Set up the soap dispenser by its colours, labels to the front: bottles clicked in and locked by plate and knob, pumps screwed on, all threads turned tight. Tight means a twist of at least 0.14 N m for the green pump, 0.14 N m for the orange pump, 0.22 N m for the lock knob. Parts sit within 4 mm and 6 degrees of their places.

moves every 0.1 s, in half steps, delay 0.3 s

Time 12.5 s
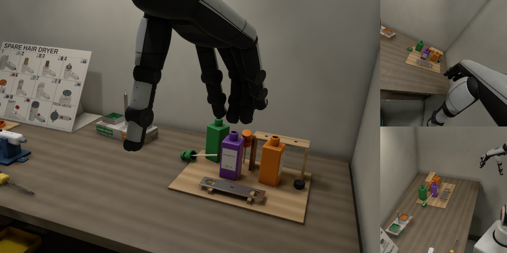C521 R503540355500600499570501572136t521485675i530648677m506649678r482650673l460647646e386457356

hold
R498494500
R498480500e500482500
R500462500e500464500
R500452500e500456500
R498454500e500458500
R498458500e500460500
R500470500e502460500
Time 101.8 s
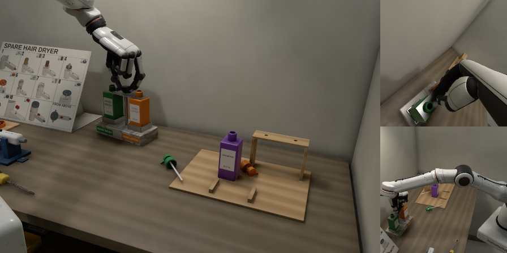C521 R451576525500600499599500483020t520546676i533587678m509587677r485561580l469559572e411490424

Rt503509498
R502496498500504498500t501504499i500499500m500498500
Rt499500500i500501500m500501500
R502494498502476500500t500499500
R502490498502446500500t501499500i500502500m500502500
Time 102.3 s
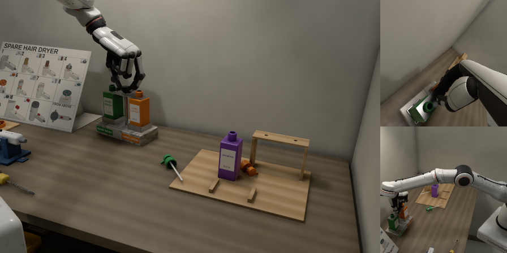C521 R451576525500600499598500482020t521546676i534587677m509586677r485561580l469559572e411490424

R499486494502430500500t501499500i500503500m500502500
R499488494500424500500t500498500i500504500m500504500
R501490494502420500500t500496500i500504500m500505500r500500504l500500503
R500494496502418502500r500499506l501497507
R500496496502422502500i500502500r500497509l500498504
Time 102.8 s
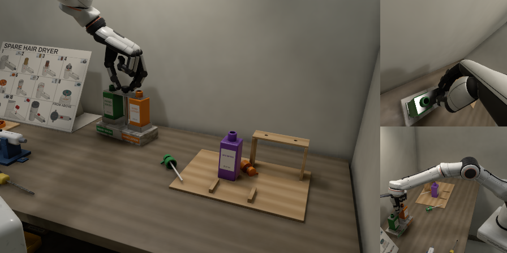C521 R451574525500600499598500522025t521543677i534590678m509589678r485561580l469559572e411479417

R502496496504432502500r500500505l501498506
R502496496504444502500r500497505l501499505
R502496496502452502500r500498505l501498504
R502496496502456502500l501500502
R502496496502462502500l501500502
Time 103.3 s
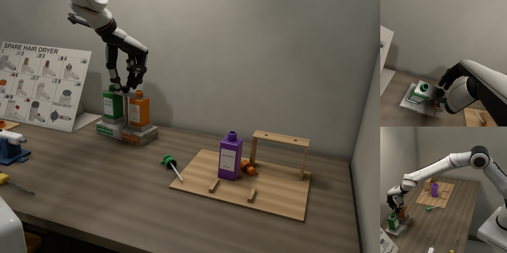C521 R451574525501600499560501580033t521539677i534594678m509594678r486559589l469557580e416466404

R502496496502464502500r500500501
R500496498502464502500
R502498498500464502500
R502498496500462502500
R502498498502460504500
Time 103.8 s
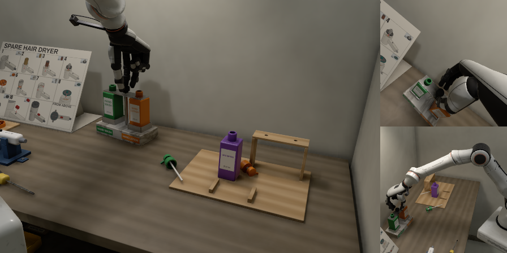C521 R451574525501600499524501597033t521539677i534594678m509594678r486557594l470556584e421464401

R500496498502456504500
R500498498500452502500
R500496498500444502500
R502498498500436502500
R502500498500432504500
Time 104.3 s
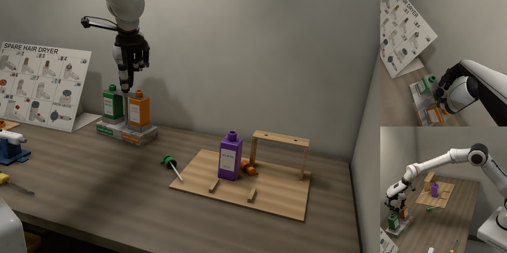C521 R451574525501600499486501599033t521539677i534594678m509594678r486557594l470556584e427467403

R500502498500430504500
R500504498500430504500
R502504496500438502500
R500504496498450502500
R498502496498458502500
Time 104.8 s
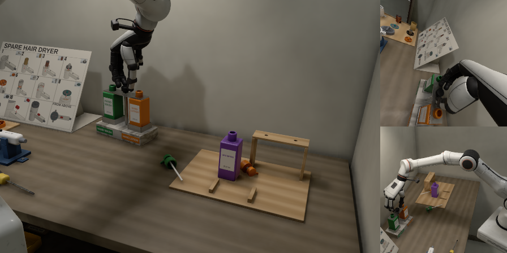C521 R451574525501600500431501572034t521539677i534594678m509594678r486557594l470556584e435480412

R498504496498468502500
hold
hold
hold
R500498496
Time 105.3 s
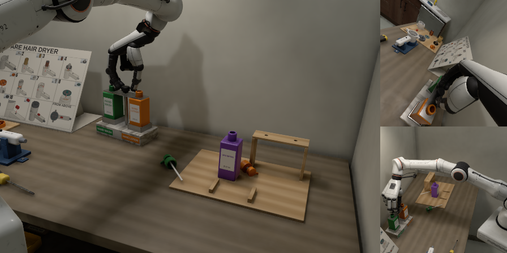C521 R452576525501600501408500539034t521539677i534594678m509594678r486557594l470556584e441502422

Rt501505500i500496500m500496500
hold
R500498496500502500500t500505500m500496500
Rt500504500i500496500m500496500
R500496496500502500500t500504500m500496500
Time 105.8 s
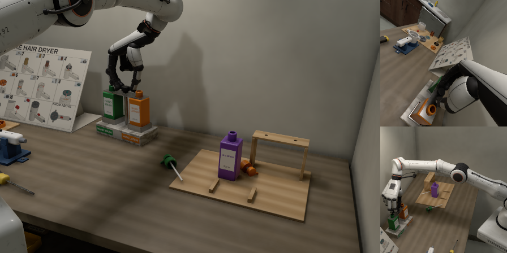C521 R451576525500600500408500539029t521541677i534592678m509592678r486557594l470556584e441504423

Rt500499500i500496500m500496500
R500498496500502500500t500502499i499500500m500499500
Rt500506498i499499499m500499499r500500499l500500499
R500496498502510500500t501510497i499497499m500498498r500500496l501500496
R500496498502528500500t501511497i499496499m500496498
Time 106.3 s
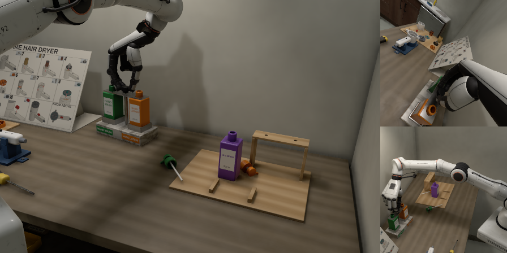C521 R451576525500600499408500540022t521544677i534588678m509587678r486557594l470556584e441504423

R500496496500542500500t501510498r500500496l501501496
R500496496500552500500i499496499r500500496l501501496
R498496498502564500500r500501496
R498496498502570498500r500501496l500501497
R498496496502570498500r500501496l500501497
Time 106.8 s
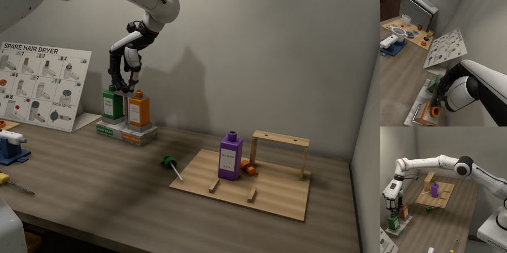C521 R452576525500600499421501561019t520546676i533588678m509587677r486557589l470556580e439492418

R498496498502570498500
R498496498504564498500r500501496l500501497
R498496498504552498500
R500496498502546498500
R500496498500542498500t503510497r499502499l500501499
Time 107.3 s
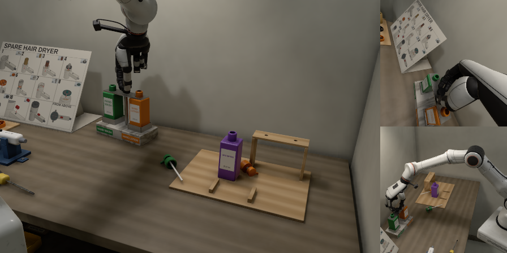C521 R451576525499600498474501597019t520546677i533587678m509586677r486558583l470558575e431472407

R498496498500538498500
R498498500500536498500
R500496500500536498500t503509498r500502499
R498496500500534496500
R498496500500534496500
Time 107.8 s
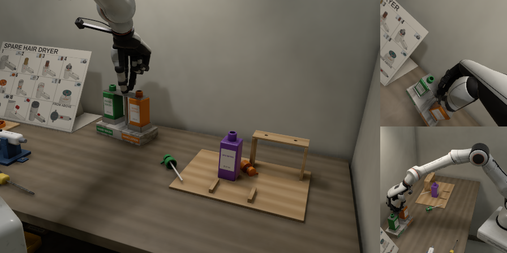C521 R451576524499600499516501599019t520546676i533588678m509586677r486560580l469560572e424466402

R500496500500536498500
R500498500500540498500
R500498500500544498500
R500496500500554498500
R500498500498570498500
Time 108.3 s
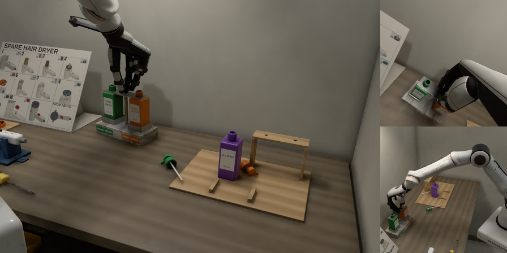C521 R451576524499600500548501588019t521546676i533587678m509586677r486561579l469560572e419465402

R500498502498582496500
R500496502498584496500
R500496500498582496500
R500498500498578498500
R500498502498572498500
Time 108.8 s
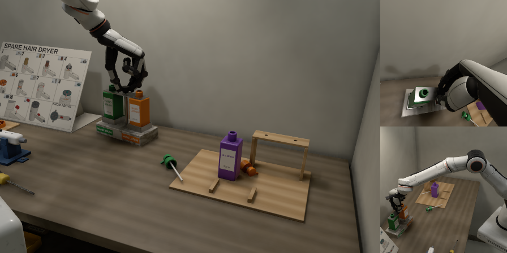C521 R451576525499600500590501543020t520546677i533587678m509586677r486561579l469560572e414470409

R502498500498552498500
R502498500498524498500
hold
R502498498500500500500
Rt505510497i500497499
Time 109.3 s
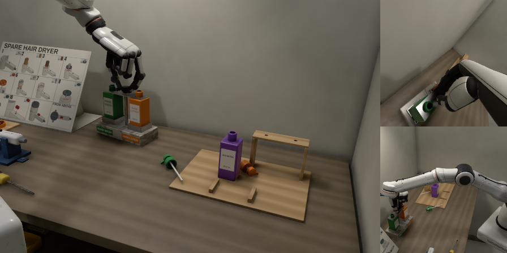C521 R451576525500600500599500483020t520546677i533587678m509587677r486561579l469560572e411489423

hold
R502498500500502500500t502505499i500498500m500498500
R502496500500506500500t499500500i499500500m500500501
R502494498500490500500t499499500i499501500m500501500
R502494498500460498500t500498500i500502500m500502499
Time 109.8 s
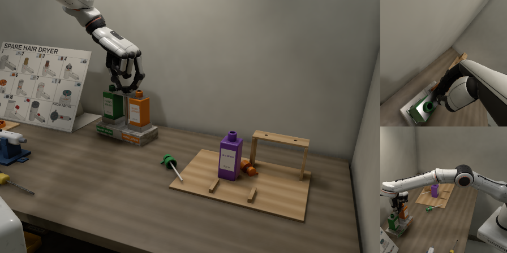C521 R450576525500600500598500482019t521546676i534587678m509587677r486561579l469560572e411490424

R502488496500438500500t501498500i500502500m500502499
R500488496502426500500t500498500i500503500m500503500
R502488496502422500500t501496500i500504500m500505500r500498505l501497503
R499492494502420500500l500498503
R502494496502420502500m500503500r500497509l501498508
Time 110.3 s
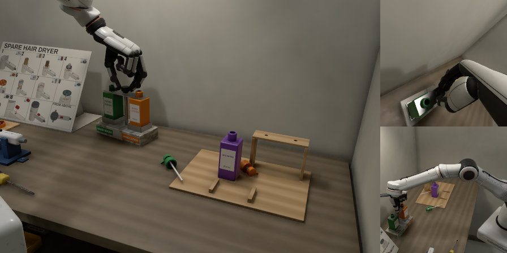C521 R451575525500600499599500515025t520543677i533590678m509589677r486561579l469560572e411481419

R502496496502426502500i500501500r500499506l501499505
R504496496504438502500r500500505
R502496496504448502500r500500503l500500502
R504496498502456502500r500500503l500500502
R504496498502460502500r500500503l500500502
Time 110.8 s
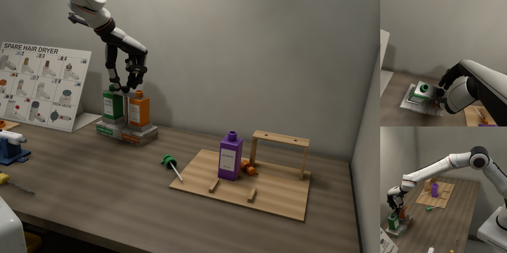C521 R450574525500600498563501577033t521539677i533593678m509594677r486558589l469556580e416466405

R504496498502462502500r500499502l501500502
R502496498502464500500l501500502
R502498498500466500500
R502500498500464502500l500499502
R502498498500460504500l500499501
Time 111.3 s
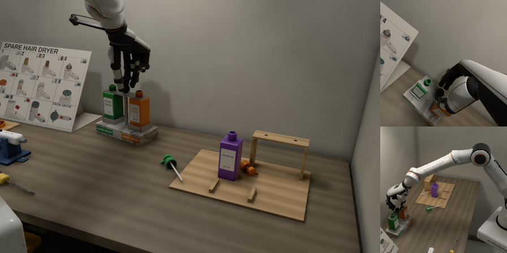C521 R451574525501600499528500596033t521539677i533594678m509594677r486557593l470556583e421464401

R502496498500458502500
R500496498502454502500
R500498498502448502500
R502498500500438502500
R502498500500432504500
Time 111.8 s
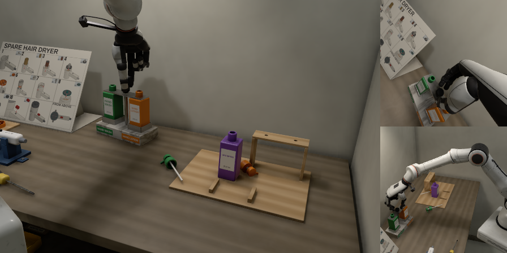C521 R451574524502600499491501600033t521539677i533594678m509594677r486557593l470555585e426467403

R502500498500430504500
R502504498500430502500
R500506498498432502500
R500506496498444502500
R500504496498454502500
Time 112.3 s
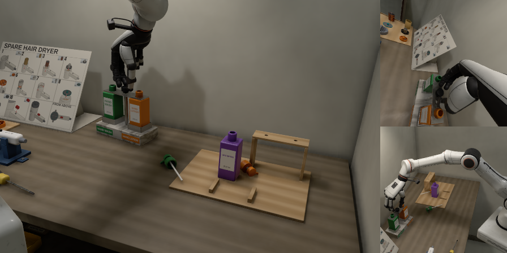C521 R451574525502600500436501577034t521539677i533594678m509594677r486557593l470555585e434478410

R500502496498460502500
R500504496498476502500
R498502496498492502500
hold
hold
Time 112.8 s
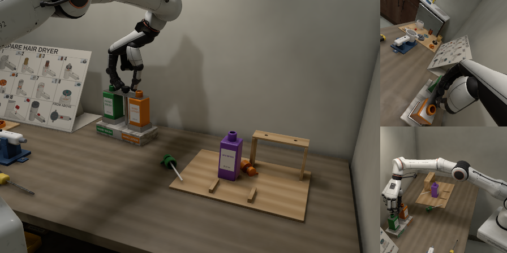C521 R452576525501600501408501540034t521539677i533594678m509594677r486557593l470555585e440501422

hold
hold
Rt501505500i500496500m500496500
R500498496500502500500
Rt500505500i500496500m500496500
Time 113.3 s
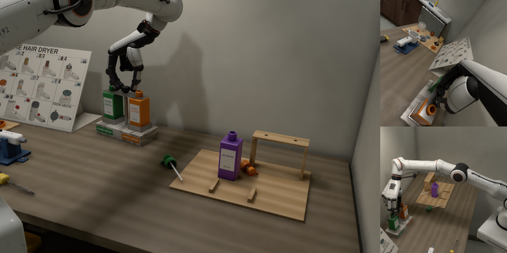C521 R451576525500600500408500538034t521539677i533594678m509594677r486557593l470555585e441505423

R500496496500502500500t500504500i500496500m500496500
R500496496500502500500t500504500i500496500m500496500
R500496496500502500500t500499500i500498500m500496501
R500498496500502500500i500501500m500496501
R500498496502506500500t500505499i500498500m500500499
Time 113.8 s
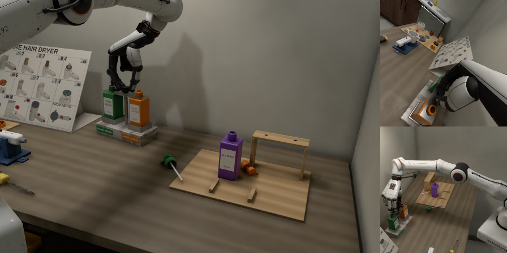C521 R451576525500600499408500540023t521544677i533589678m509588677r486557593l470555585e441504423

R502498498502520500500t501509498i500496499m500499498r500501497l501501497
R502496496500536500500t501512497i499494498m500497497r500500496l501501496
R500496496500548500500t501509498m500496499r500500496
R498496496502560500500t502509498r500500496l501501496
R498496496502568500500r500500496
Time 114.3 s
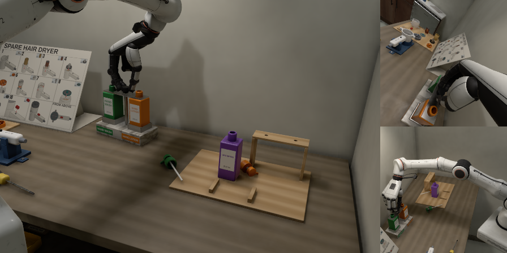C521 R452576525500600499413501550020t521546677i534588678m509587677r486557592l470556583e440498421

R500496496502570498500t503510498r500501496l501501497
R500496498502570498500r499501496l500501497
R498496498502566498500r499501496l500500497
R498496498502558498500r499501496l500501497
R498496498502550498500
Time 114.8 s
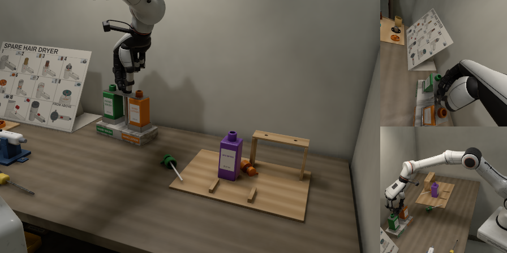C521 R451576525500600498457501590019t520546677i534587678m509586677r486558585l470557577e433476410

R498496498502544498500t503510497r500502498l500501498
R498496498502540498500
R498496498500536498500
R498496498500534498500r499502499
R498496500500534498500
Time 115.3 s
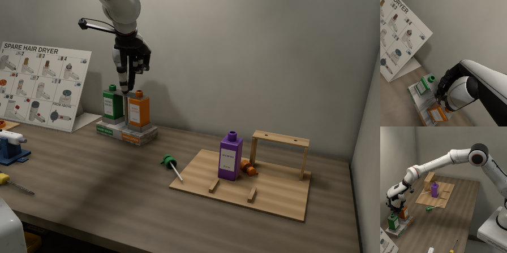C521 R451576524499600499506501600019t520546677i533587678m509586677r486559581l469559573e426467403

R500496500500536498500
R498496500500536498500
R498496500500538496500
R500496500500544496500
R500498500500548498500
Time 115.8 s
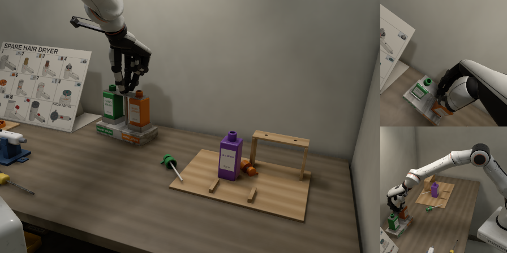C521 R451576524499600500539501592019t520546676i533587678m509586678r485561580l469559573e421465402

R498498500500562498500
R500496500498578498500
R500496500498584498500t504511498i499495499m500498499
R500498500498582496500
R500498502498580496500
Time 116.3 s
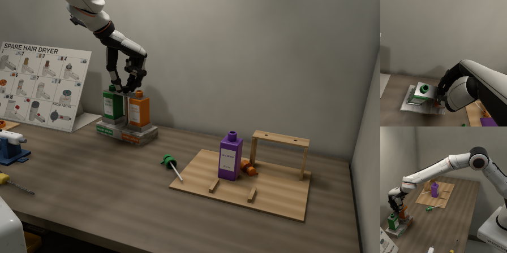C521 R451576525499600500579501562019t520546676i533587678m509586678r485561580l469559573e415467406

R500498502498574498500
R500498500498562500500
R500498498498536500500
hold
hold
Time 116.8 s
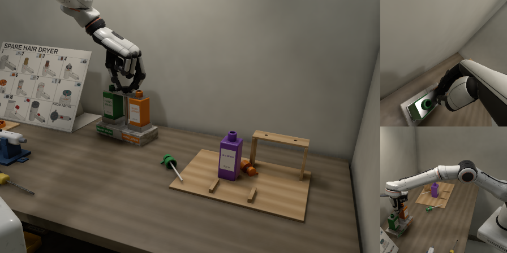C521 R451576525500600500600500492019t520546677i533587678m509587678r485561580l469559573e411483420

Rt505510497
R502498498500504500500t502505499i500498500m500498500
R502498498500502500500t499500500i500501500m500501500
R502494498500476498500t500499500
R502490498500448500500t500499500i500502500m500502500
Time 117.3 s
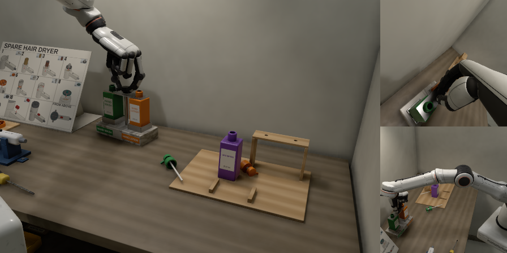C521 R451576525500600499598500482020t520546677i533587678m509587678r485561580l469559573e411490424

R502488496502430500500t501499500i500503500m500502500
R502488496502422500500t500497500i500504500m500503500
R499488494502420500500t501494499i500505500m500505500r500500504l501498505
R499492494502422502500r500500506l500498504
R499496494502422502500t501498500r500498505l501496505
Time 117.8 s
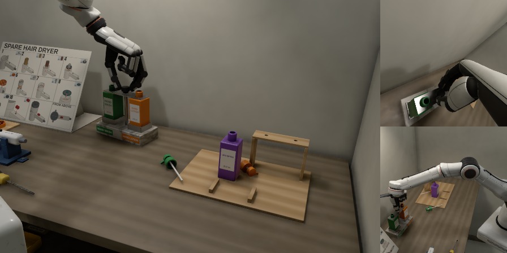C521 R451575525500600499597500523026t520543677i533590678m509590678r485561580l469559573e411479417

R502496496504432502500r501495506l501499506
R502494496504444502500r500497507l501499505
R502496496502452502500r500499506l500501504
R502496498502458502500r500500503l501500503
R502496498502462502500r500500502
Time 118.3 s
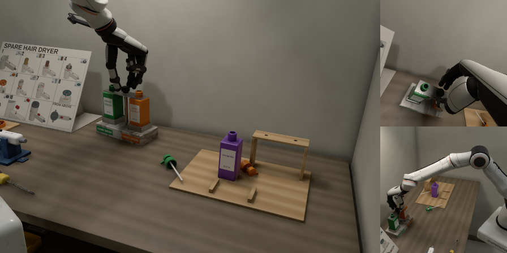C521 R451574525501600499560501580035t521538677i534594678m509594678r486557588l469555581e416466404

R504496498502464502500
R502498498502464502500
R502498496500464502500
R502498496500464502500
R502496498502460504500
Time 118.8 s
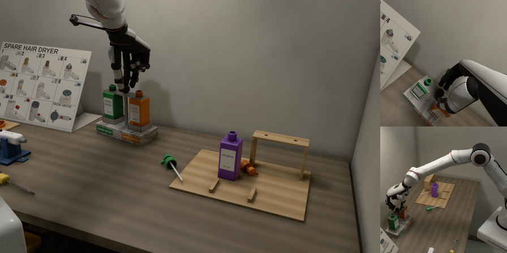C521 R451574525501600499524501597035t521538677i534594678m509594678r486557594l470556584e421465401

R500496498502456504500
R500496498500452502500
R500496500500444502500
R502498500500436502500
R502500498500432504500
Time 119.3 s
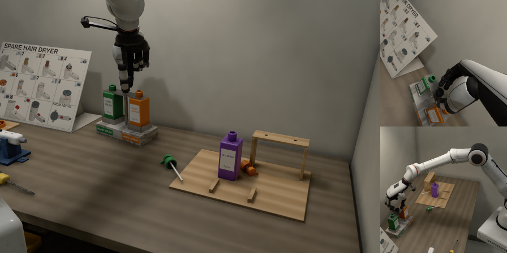C521 R451574524501600499486501599035t521538677i534594678m509594678r486557594l470556585e426467403

R500502498500430504500
R500504498500430504500
R500506496498438502500
R500506496498450502500
R500502498498458502500
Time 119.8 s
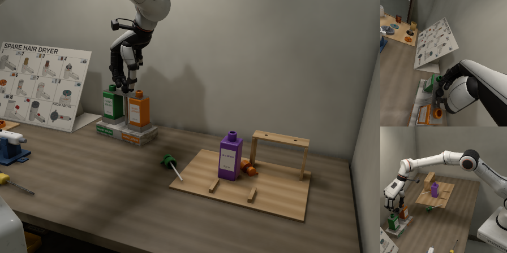C521 R451574525501600500431501572035t521538677i534594678m509594678r486557594l470556585e435480412

R500502496498468502500
R497502494498484502500
hold
hold
hold
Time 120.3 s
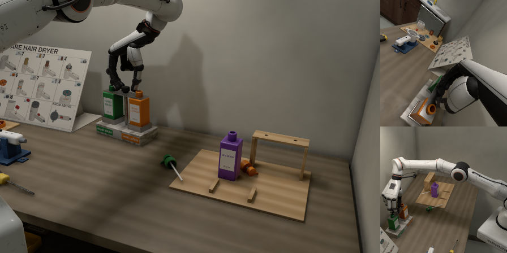C521 R452576525501600500408501539034t521538677i534594678m509594678r486557594l470556585e441502423

hold
hold
hold
hold
Rt500506500i500494500m500495500
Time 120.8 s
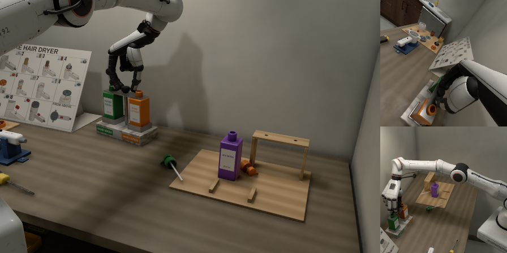C521 R451576525500600500408500538034t521538677i534594678m509594678r486557594l470556585e441505423

R498498496500502500500
Rt500506500i500494500m500495500
R500496498502502500500t500506500i500494500m500495500
Rt500501500i500494500m500495500
R500496496500502500500t500500499i500499499m500495500
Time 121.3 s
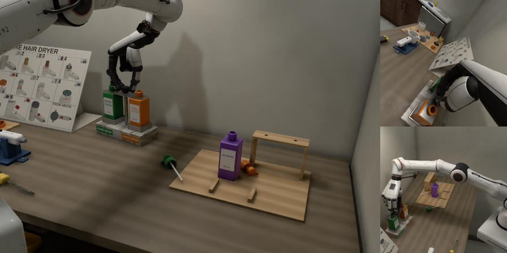C521 R451576525500600499408500539025t521543677i534589678m509590678r486557594l470556585e441504423

R500498496t500506498i499497499m500499499
R502498496500506500500t501511497i499496498m500498498r500501498l500500498
R502498496500522500500t501511498i499495499r500500496l501500496
R500496496500538500500m499497499r500500496
R500496496502548500500i499494499m499496499r500500496l501501496
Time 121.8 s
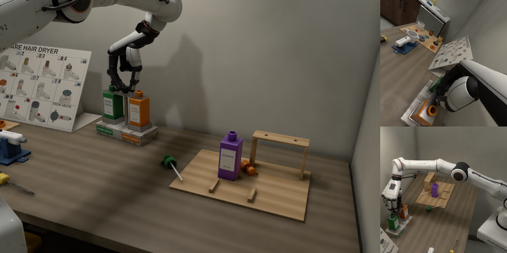C521 R451576525500600499409500541021t521544677i534586678m509586678r486557594l470556584e441503423

R500496498502558500500t502510497i499494498m500495498r500500496l501501496
R500496498502568498500t502512497i499494498m500495498r500501496
R498496496502572498500i499493498r500501496l500501497
R498496496502568498500i499494498r500501496l500501497
R500496498502564498500t503512497r499501496l500501497
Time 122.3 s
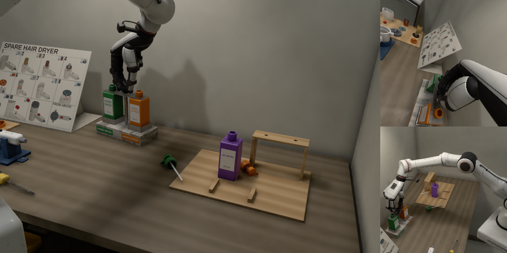C521 R451576525499600498435501576019t520545677i534586678m509586678r486557587l470557578e437485415

R500496498502558498500r499501497l500501497
R500496496502548498500
R498498498502544498500r500502498l500501498
R498498498500540498500
R498496498500538498500
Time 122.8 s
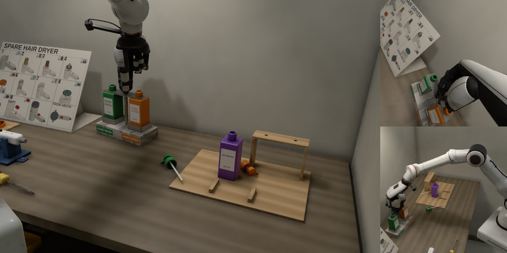C521 R451576525499600499490501599019t520546677i534586678m509586678r486558581l469558573e428469405

R500498498500536498500t503512497r499502499
R498498498500534496500
R498496498500534496500
R498496498500536498500
R500498498498540498500
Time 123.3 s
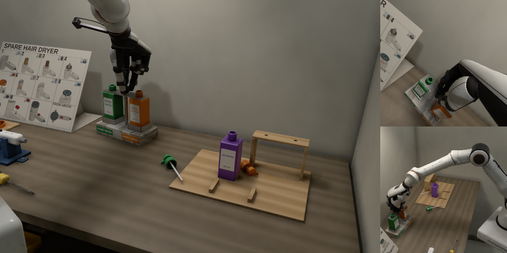C521 R451576525499600500526501596019t520546677i534586678m509586678r486561579l469559572e422465402

R500498498498542498500
R500498498500548498500
R498498498500562498500
R498498500498578498500
R500498500498586498500
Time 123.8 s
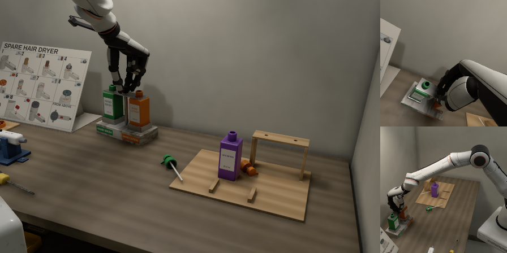C521 R451576525499600500560501580019t520546677i534586678m509586678r485561579l469559572e418465403

R500498500498584496500
R498498500498580496500
R500498500498574498500
R500498500498562500500t504512497i498493498
R500498498498536500500
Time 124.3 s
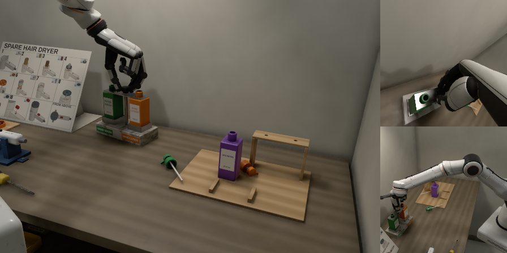C521 R451576525500600500598500519019t520546677i534586678m509586678r485561579l469559572e412475414

hold
hold
Rt504510498i499494499m500496499
R500498498500504500500t502505499i499497499m500498499
R500498498500502500500t499500500i500500499m500500499
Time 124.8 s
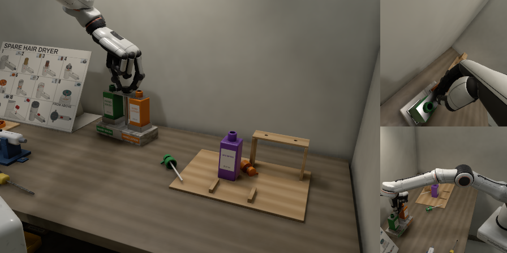C521 R451576525500600500598500482019t521546677i534586678m509586678r485561579l469559572e411490424

R500494498500476500500t500499500i500501500m500501500
R500490498500448500500t500498500i500502500m500502500
R500486496500430500500t501498500i500502500m500502500
R499488494502422500500t500497500i500503500m500503500
R501490494502422500500t500495500i500506500m500506500r500499502l500499502
